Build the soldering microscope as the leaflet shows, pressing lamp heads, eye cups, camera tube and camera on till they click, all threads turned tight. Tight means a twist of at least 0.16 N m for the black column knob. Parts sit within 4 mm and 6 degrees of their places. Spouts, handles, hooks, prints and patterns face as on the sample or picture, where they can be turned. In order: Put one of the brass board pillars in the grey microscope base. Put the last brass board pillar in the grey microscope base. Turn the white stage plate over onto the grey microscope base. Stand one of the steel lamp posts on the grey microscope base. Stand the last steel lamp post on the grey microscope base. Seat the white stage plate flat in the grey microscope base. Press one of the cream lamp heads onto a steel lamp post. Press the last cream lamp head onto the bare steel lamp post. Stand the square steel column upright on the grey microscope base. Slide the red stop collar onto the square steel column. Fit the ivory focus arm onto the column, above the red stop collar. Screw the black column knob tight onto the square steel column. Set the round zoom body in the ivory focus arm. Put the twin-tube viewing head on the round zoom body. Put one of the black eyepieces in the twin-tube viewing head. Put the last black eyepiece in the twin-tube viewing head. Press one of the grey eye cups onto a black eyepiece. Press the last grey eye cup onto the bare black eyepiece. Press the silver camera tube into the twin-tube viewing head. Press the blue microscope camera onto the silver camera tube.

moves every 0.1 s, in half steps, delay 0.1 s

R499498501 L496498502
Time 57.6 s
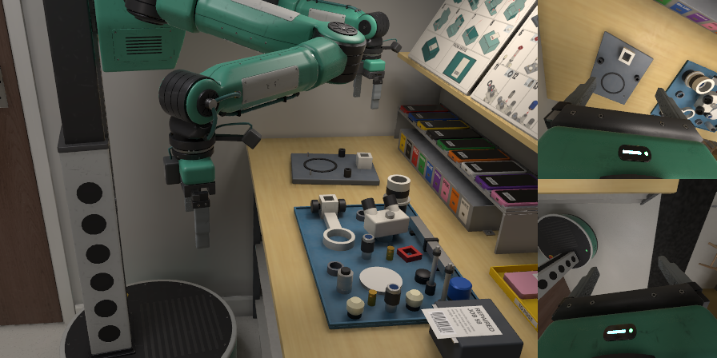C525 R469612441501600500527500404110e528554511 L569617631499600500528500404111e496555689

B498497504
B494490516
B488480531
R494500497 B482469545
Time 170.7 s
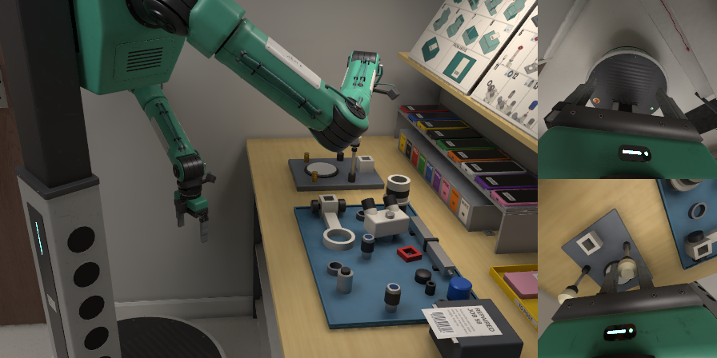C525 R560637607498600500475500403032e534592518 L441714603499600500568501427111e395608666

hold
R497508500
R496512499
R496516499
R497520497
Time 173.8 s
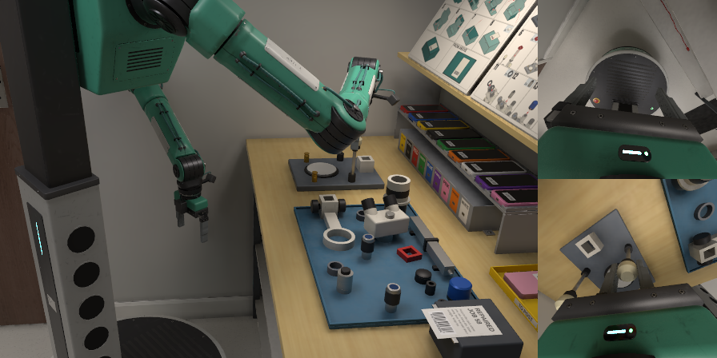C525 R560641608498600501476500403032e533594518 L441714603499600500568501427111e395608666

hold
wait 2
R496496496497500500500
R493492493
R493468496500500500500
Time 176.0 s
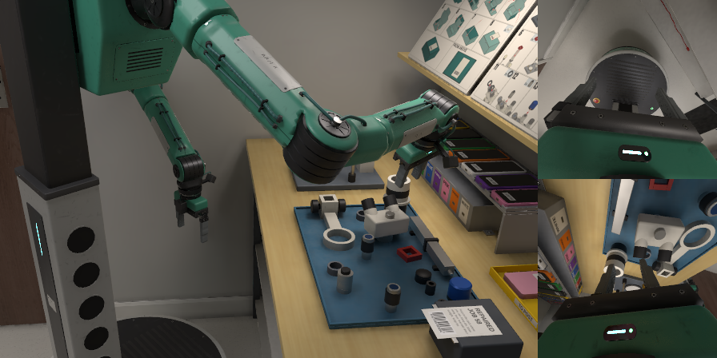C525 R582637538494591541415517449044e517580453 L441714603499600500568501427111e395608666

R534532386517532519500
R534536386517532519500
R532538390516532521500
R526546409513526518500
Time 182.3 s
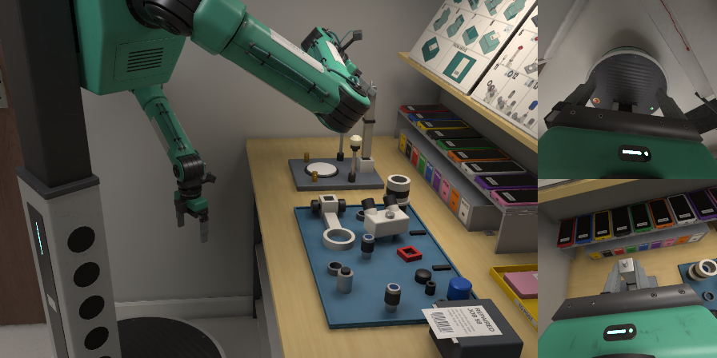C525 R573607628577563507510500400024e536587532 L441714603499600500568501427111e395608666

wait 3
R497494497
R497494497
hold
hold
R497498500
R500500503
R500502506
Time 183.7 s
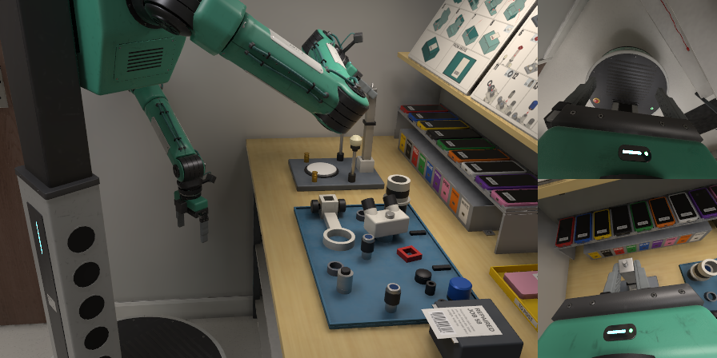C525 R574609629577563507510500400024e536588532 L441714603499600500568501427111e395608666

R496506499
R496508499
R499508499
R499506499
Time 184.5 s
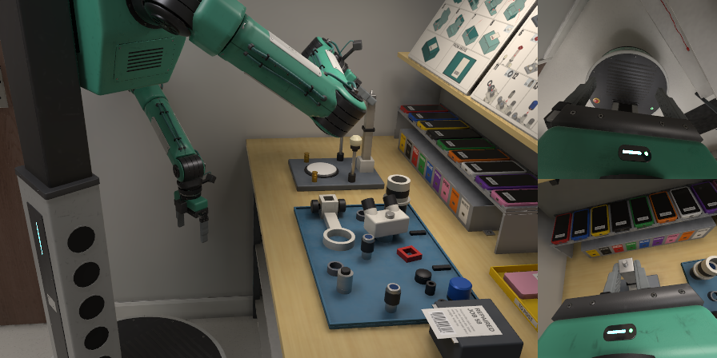C525 R574614628577563507510500400024e534590531 L441714603499600500568501427111e395608666

R497508500
R496506499e501496501
R496506499
R497506497
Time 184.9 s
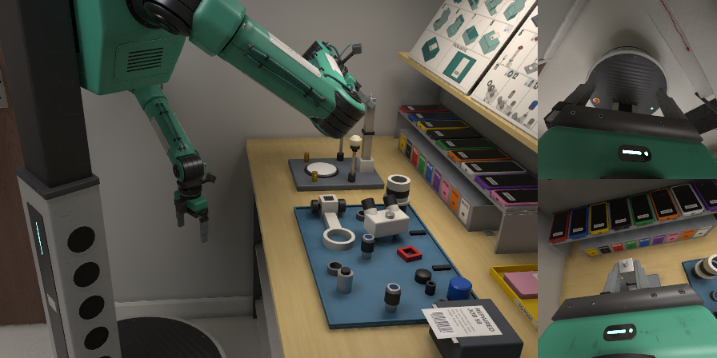C525 R574617629577563507510500400024e534590531 L441714603499600500568501427111e395608666

R497508497
R497506500
R497506500
R497512500
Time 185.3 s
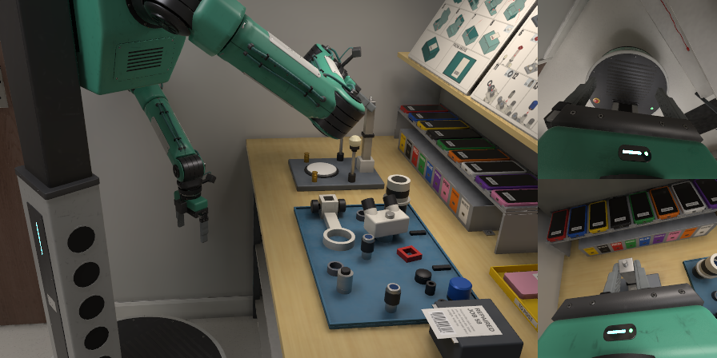C525 R574618628577563507510500400024e534590531 L441714603499600500568501427111e395608666

R499498499
hold
hold
hold
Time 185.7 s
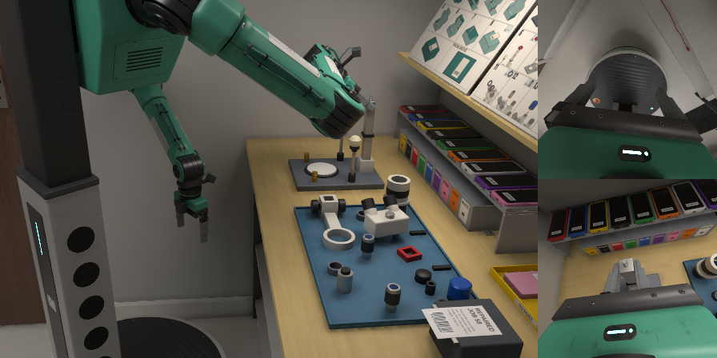C525 R574618629577563507510500400024e534590531 L441714603499600500568501427111e395608665

hold
hold
R497498500500500500511
hold
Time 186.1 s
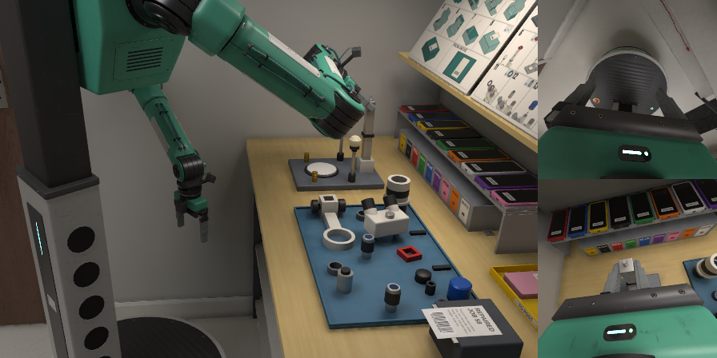C525 R574618628578563507510500400024e534590531 L441714603499600500568501427111e395608666

hold
R499498499
hold
R489490497
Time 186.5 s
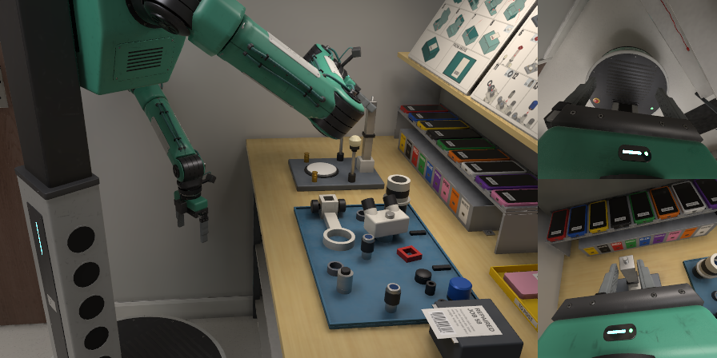C525 R574618629577563507510500400035e534590531 L441714603499600500568501427111e395608666

R473478496500500500526
R462468491
R454464481501500501500
R462474459509504508500
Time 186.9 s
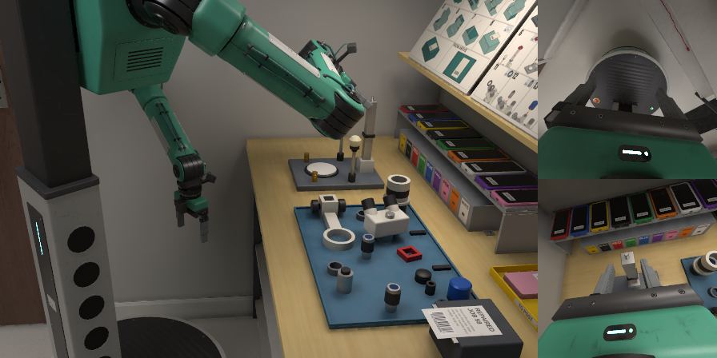C525 R569615628577563508510500400058e534591531 L441714603499600500568501427111e395608666

R480494431517508517500e502508431
R496512405526514525500e500510395
R506526390533518532500e491512373
R511534387535520536500e484508363
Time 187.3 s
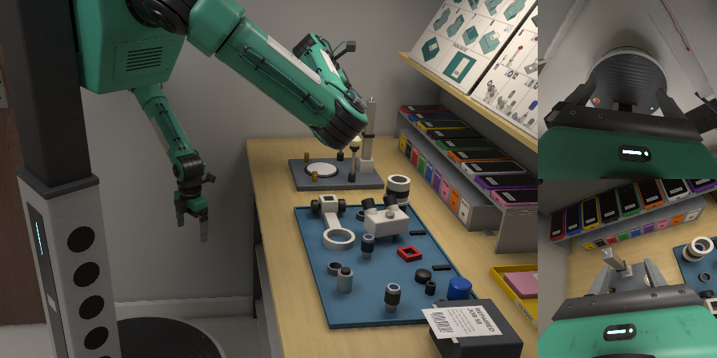C525 R564613614570570512503513401061e534592516 L441714603499600500568501427111e395608665

R514536386534522537500e478496363
R514538389532522539500e474484365
R515538391531524540500e472470369
R515540391528524540500
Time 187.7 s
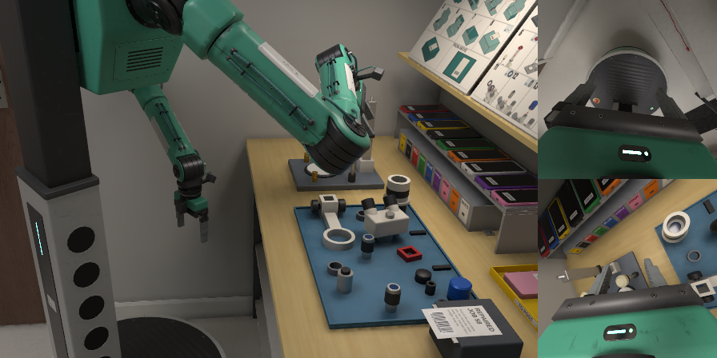C525 R567621589550583522481536409061e529592486 L441714603499600500568501427111e395608665

R517540389528524540500
R515540391525524540500
R514540392522526543500
R514540395521526545500
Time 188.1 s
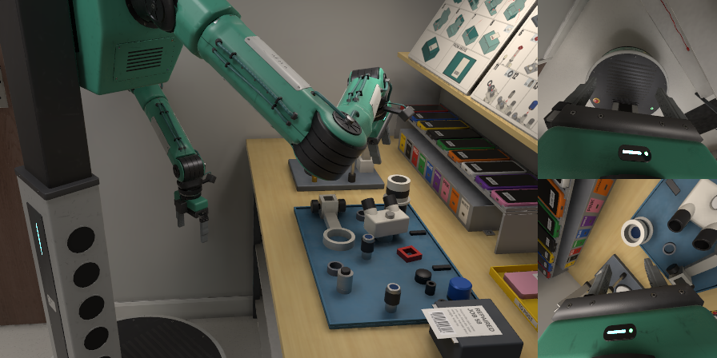C525 R571631565528590534453544423061e522581460 L441714603499600500568501427111e395608666

R516540393520526546500
R514540392517526546500
R514540392515526548500
R514542395513524548500
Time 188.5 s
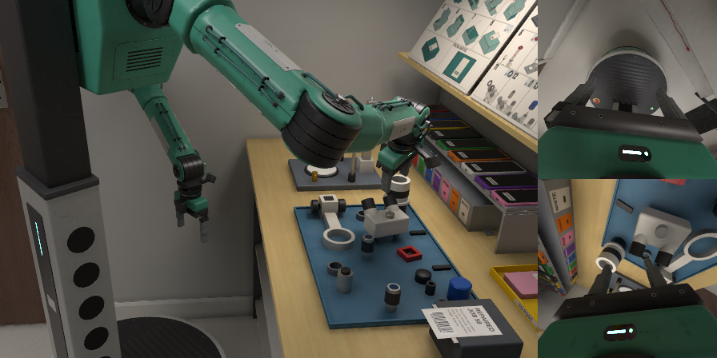C525 R575640542505590544426532442061e517569446 L441714603499600500568501427111e395608666

R513544396511524549500
R510550408510520542500
R508554428506514531500
R503552456502508518500
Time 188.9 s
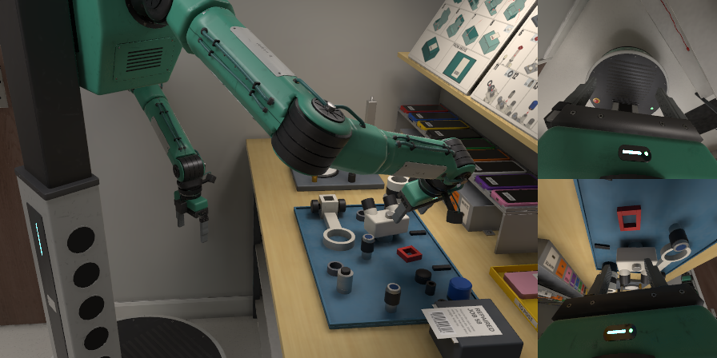C525 R579651519483583553410508458061e513573445 L441714603499600500568501427111e395608666

R500546483499504507500
R496532496
hold
R496500502
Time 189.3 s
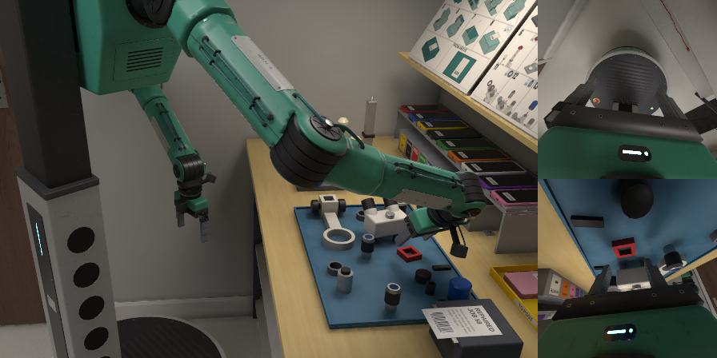C525 R580661513478581555408500462061e513580449 L441714603499600500568501427111e395608666

hold
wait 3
R499496501
hold
hold
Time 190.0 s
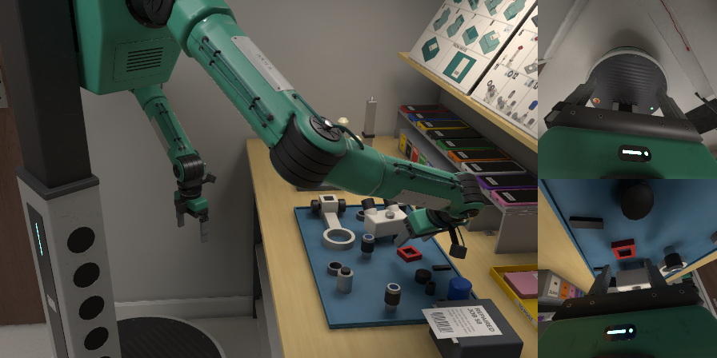C525 R580661513478581554408500462061e513580450 L441714603499600500568501427111e395608666

R497500500
R497516500
R499530499
R500536500
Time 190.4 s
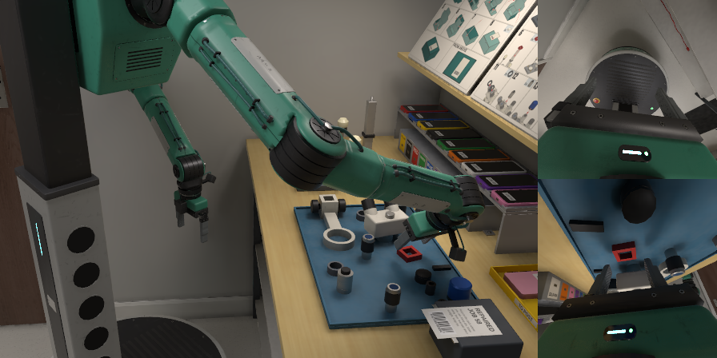C525 R580664513478581555408500462061e513581450 L441714603499600500568501427111e395608666

R497532500
R497518500
hold
hold
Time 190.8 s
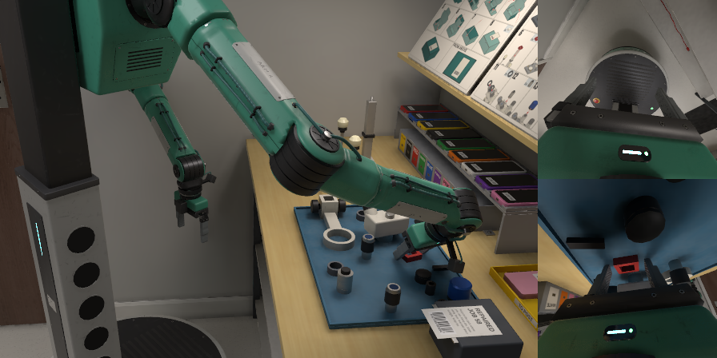C525 R580670513478581555408500462061e513586454 L441714603499600500568501427111e395608666

R497496500500500500460
R497496500500500500460
R497498500500500500460
R497498500500500500490
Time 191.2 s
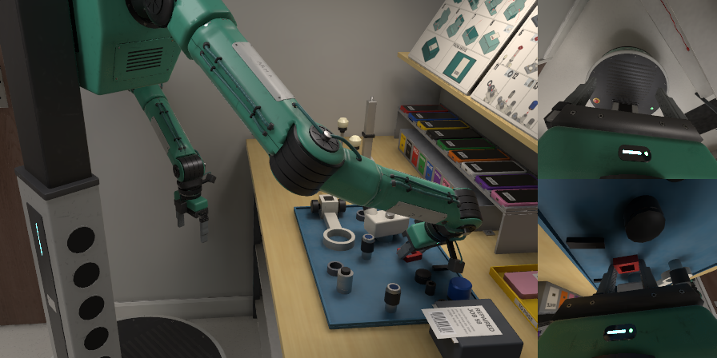C525 R580669513478581555408500462040e513586454 L441714603499600500568501427111e395608666

R497498500500500500490
R497498500500500500490
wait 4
R497476500
R497452503
R497420511500502500500
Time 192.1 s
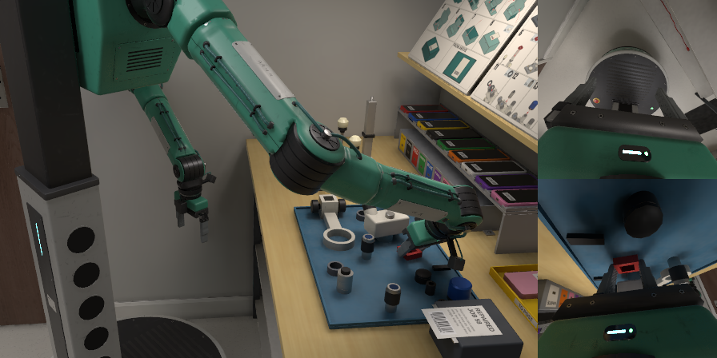C525 R580667513478581554408500462040e513585453 L441714603499600500568501427111e395608666

R495400526500504500500
R494396550500506500500
R493402574500508500500
R492410589500508500500e526468502
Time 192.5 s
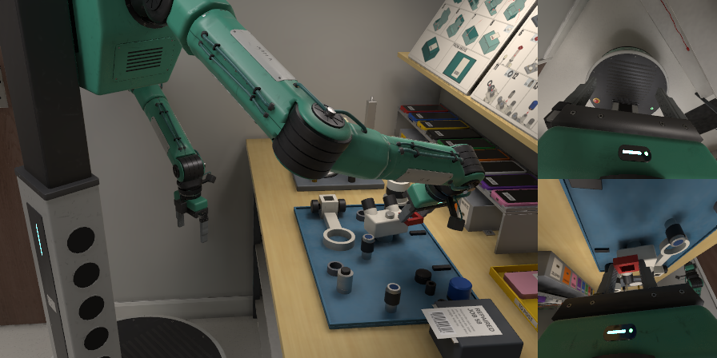C525 R580647521480581555406500465040e514574446 L441714603499600500568501427111e395608666

R493416598500508500500
R490424604500508500500
R489428605501508499500
R489434608501508499500
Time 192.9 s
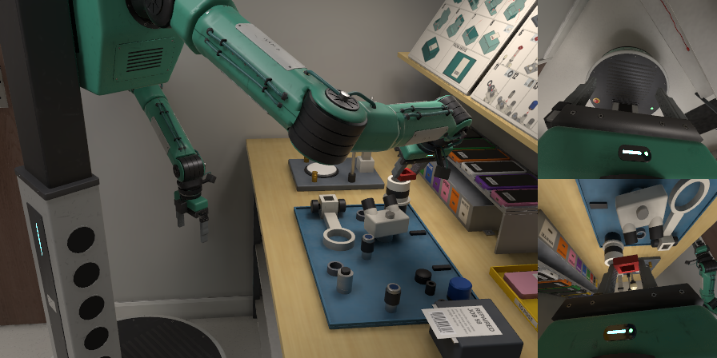C525 R578629543483582555404500471040e519569449 L441714603499600500568501427111e395608666

R490436609500508500500
R492438611500508500500
R492442611501508499500
R489444613501508499500
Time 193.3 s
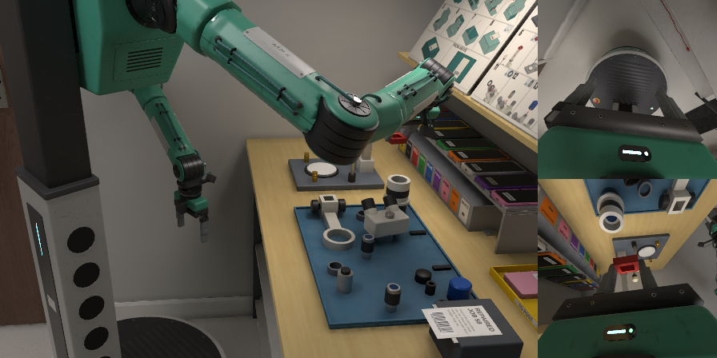C525 R577616567486582556403500477040e527574460 L441714603499600500568501427111e395608666

R488444615500508500500
R489448613500508500500
R489450616503508500500
R489454619503508500500
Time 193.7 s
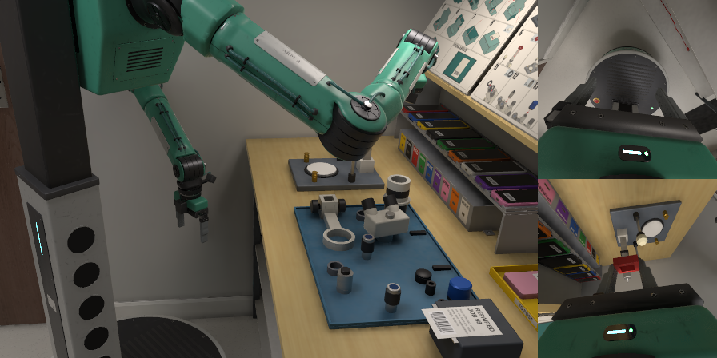C525 R575605592490581557402500482040e534581479 L441714603499600500568501427111e395608666

R489458619501508499500
R489468616501508499500
R489480608501506499500
R489506581
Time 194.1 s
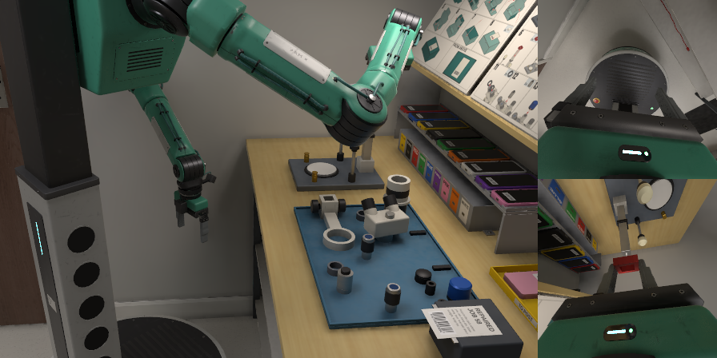C525 R573597618493581558401500488040e540583503 L441714603499600500568501427111e395608666

R493530551500502500500
R496542524
R497540506
R497524497
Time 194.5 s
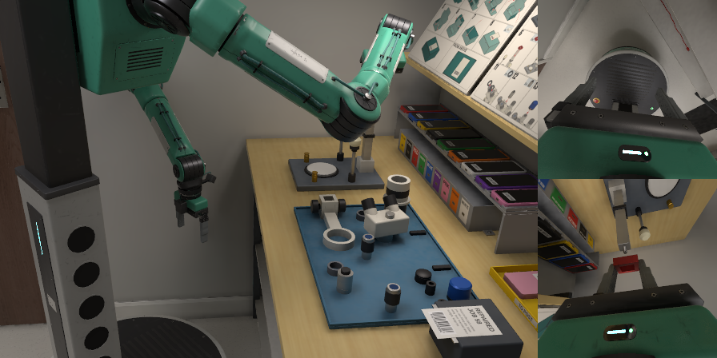C525 R573604628493581558401500489040e539586515 L441714603499600500568501427111e395608666

hold
hold
hold
R497498500
R497502500
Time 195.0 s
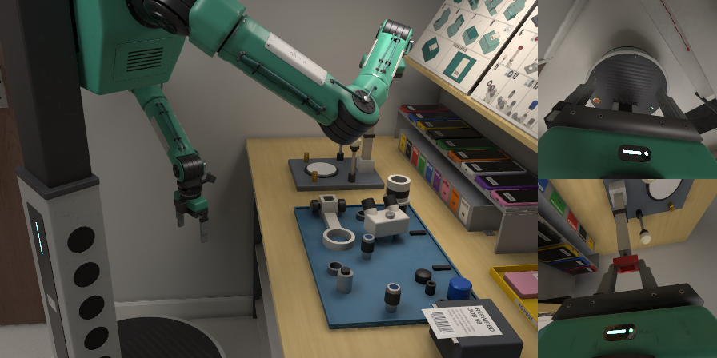C525 R573606628494581558401500489040e538587514 L441714603499600500568501427111e395608666

R499504501
R500506500
R497508500
R496510499
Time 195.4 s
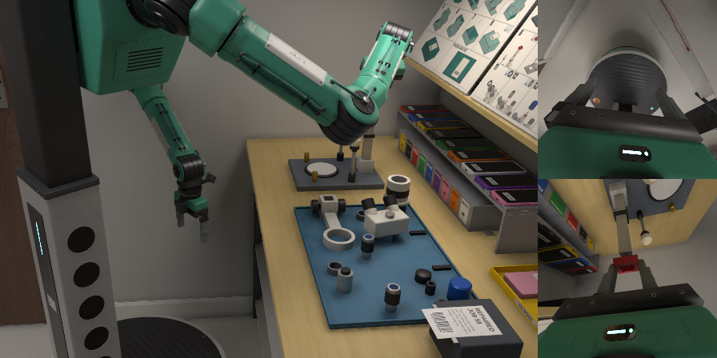C525 R573608628494581558401500489040e538587514 L441714603499600500568501427111e395608666

R497508500
R497508500
R497508500
R496510499
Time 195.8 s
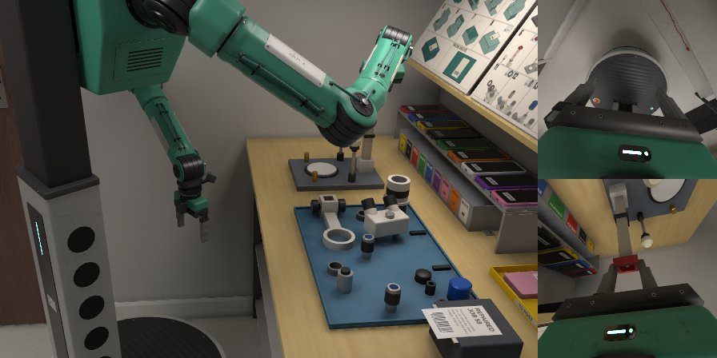C525 R573610628494581558401500489040e537588514 L441714603499600500568501427111e395608666

R496510499
R497508500
R497504500
hold
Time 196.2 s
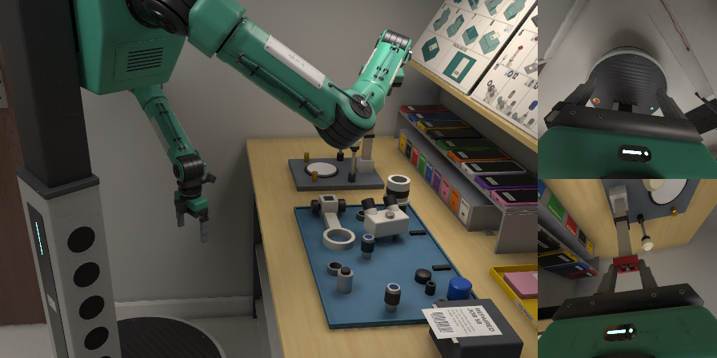C525 R573613628494581558401500489040e536589514 L441714603499600500568501427111e395608666

R499498499
hold
hold
R497516500
R497536500
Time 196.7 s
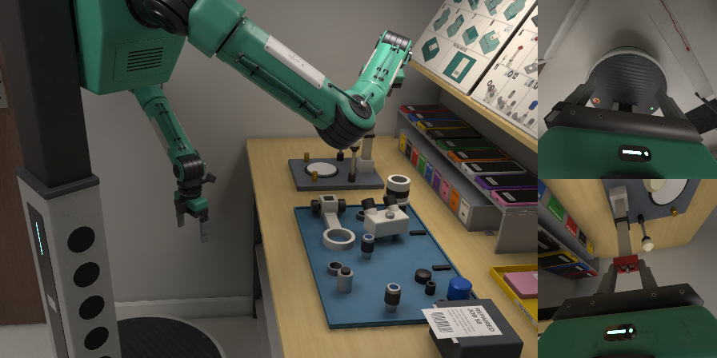C525 R573613628494581558401500489040e536589514 L441714603499600500568501427111e395608666

R496548499
R497550497e490512499
R499550499e492510500
R499550499
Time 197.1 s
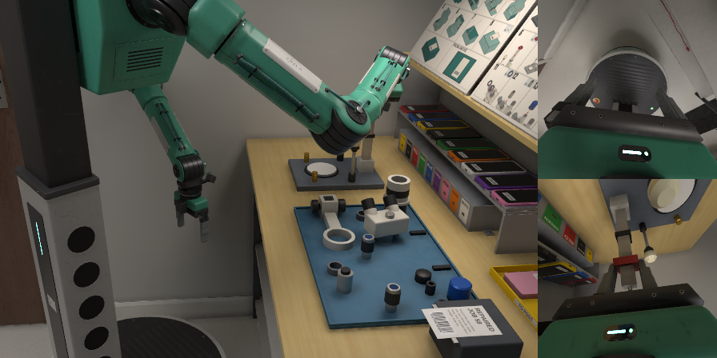C525 R573624628494581558401500489040e534592514 L441714603499600500568501427111e395608666

R496548499
R496538499
R497520500
hold
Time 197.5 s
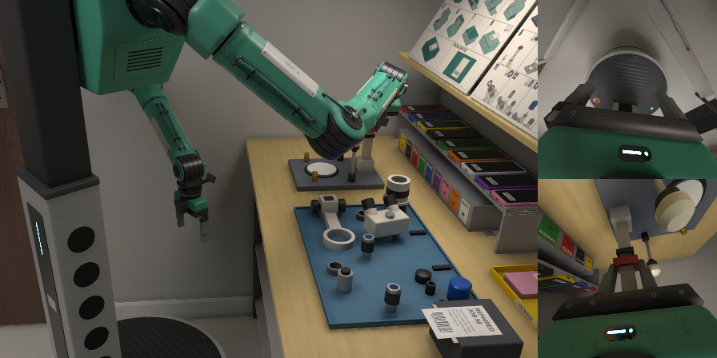C525 R573634628493581558401500489040e532595514 L441714603499600500568501427111e395608665

hold
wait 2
R499498499
R497502497
R496506499
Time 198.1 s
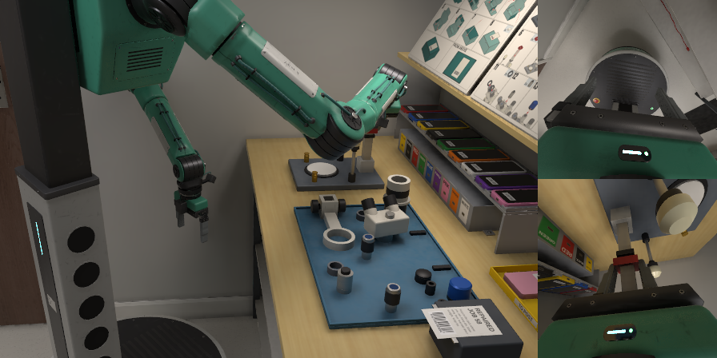C525 R573634628494581558401500489040e531595514 L441714603499600500568501427111e395608665

R497510500
R499510499
R499508499
R497514497
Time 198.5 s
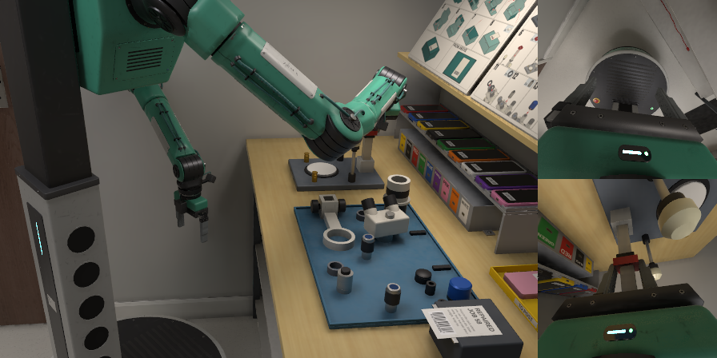C525 R573636628494580559401500489040e531596514 L441714603499600500568501427111e395608665

R497516497
R500500500500500500500
hold
hold
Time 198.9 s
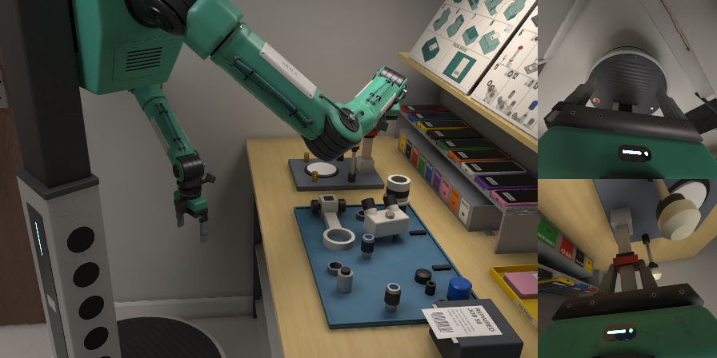C525 R573636628494580559401500489040e531596514 L441714603499600500568501427111e395608665

R496500499499500499500
hold
hold
R499500499500500500512
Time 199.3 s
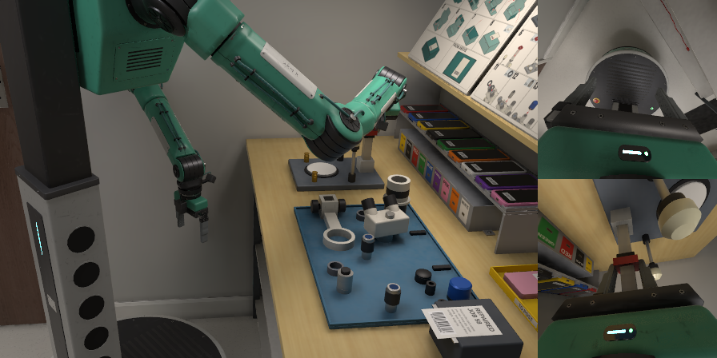C525 R573636628494580559401500489040e531596514 L441714603499600500568501427111e395608666

hold
hold
R496496499
R496490496
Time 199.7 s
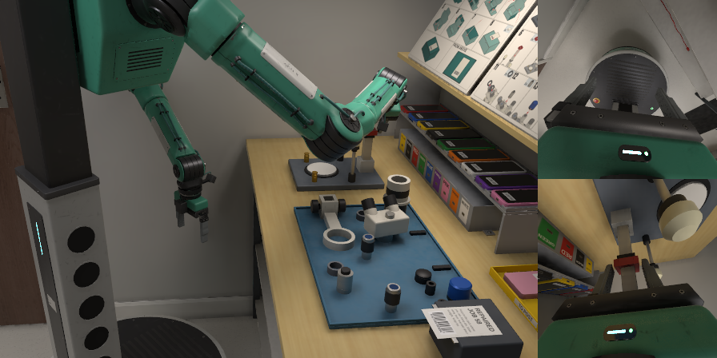C525 R573636628494580559401500489052e531596514 L441714603499600500568501427111e395608666

R498476484
R498462468
R490458444
R478466421
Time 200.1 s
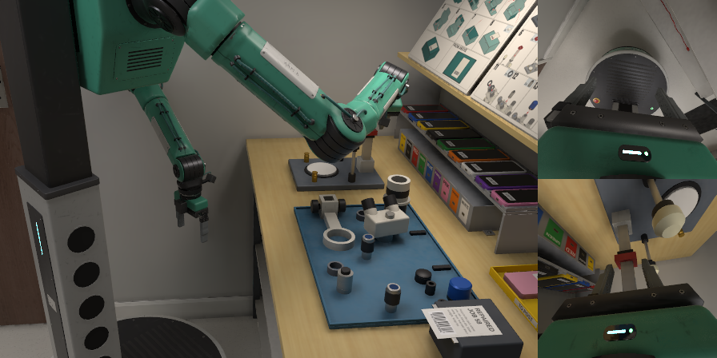C525 R573631623494581559401500489052e531595510 L441714603499600500568501427111e395608666

R462484401501500501500
R450502390503500500500
R445516387503500500500e470480375
R442522390503500500500
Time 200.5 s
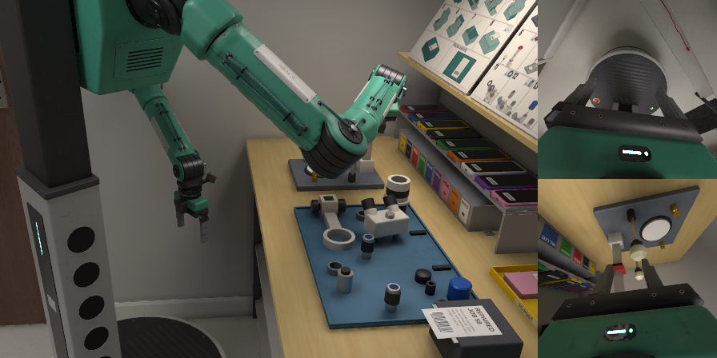C525 R565629601494580560401501490052e528594487 L441714603499600500568501427111e395608665

R442528390504500501500
R442530393
R442532393501498501500
R443534394501498501500
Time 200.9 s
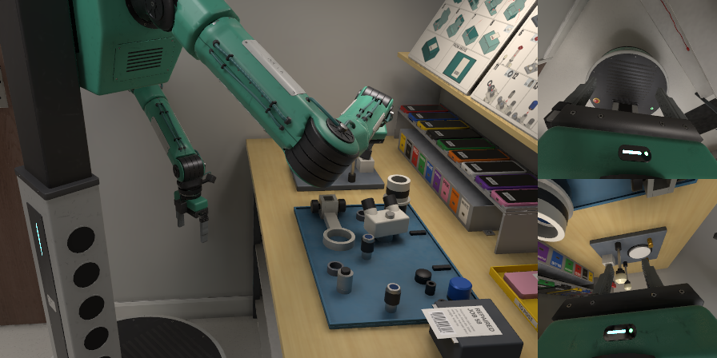C525 R552635577494578562401501490052e519585460 L441714603499600500568501427111e395608666

R445540395503500500500
R446546402503500500500
R455554422
R469558443501500501500
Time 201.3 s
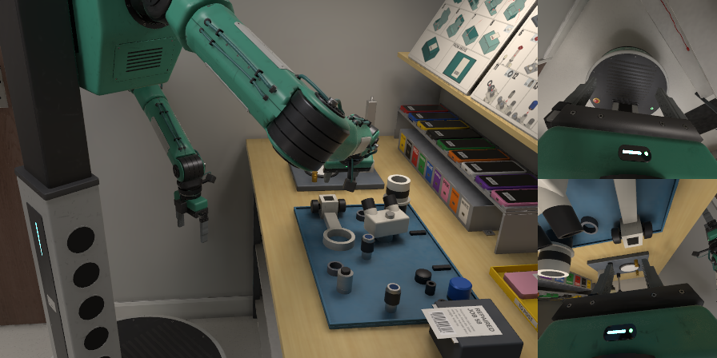C525 R541645555494577564401501490052e512569442 L441714603499600500568501427111e395608666

R484554471
R493544490
R496522499
hold
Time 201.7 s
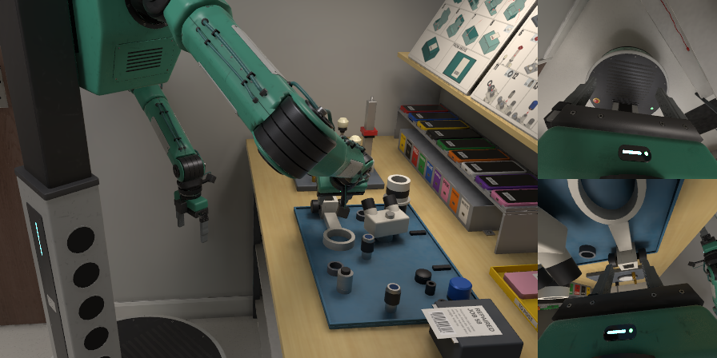C525 R539656550494576564401500490052e507571439 L441714603499600500568501427111e395608666

hold
R497498500
hold
R499508501
R501524501
